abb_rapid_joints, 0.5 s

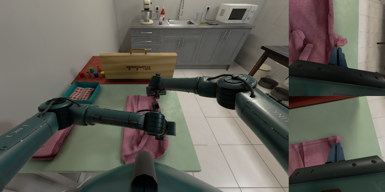R joints 82 9 -110 59 -120 56 -115, 653 -80 847, 51 -11 -85, 0 -99 13, 2. L joints 66 11 -94 110 39 -76 92, 380 -94 878, 38 -31 -87, -23 -94 24, 3. Torso joints 415. Base. Head 0 43. Camera 112 0 1348, 73 0 -68, 0 -100 0
T_ROB_R: MoveAbsJ [81.7,8.9,-110.3,58.8,-119.6,56.5,-115.2], vmax, fine, tool0;
T_ROB_R: g_MoveTo 2.3;
T_ROB_L: MoveAbsJ [66.4,11.3,-93.6,110.1,39.3,-76.3,92.4], vmax, fine, tool0;
T_ROB_L: g_MoveTo 3.1;
Set_torso [414.6];
Set_base [0.0,0.0,0.0];
Set_head [-0.1,43.1];

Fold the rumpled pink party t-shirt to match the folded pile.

T_ROB_R: MoveAbsJ [81.5,2.1,-112.0,53.8,-121.0,60.5,-114.7], vmax, fine, tool0;
T_ROB_R: g_MoveTo 3.6;
T_ROB_L: MoveAbsJ [62.6,25.5,-88.5,120.2,40.1,-71.8,97.5], vmax, fine, tool0;
T_ROB_L: g_MoveTo 4.0;
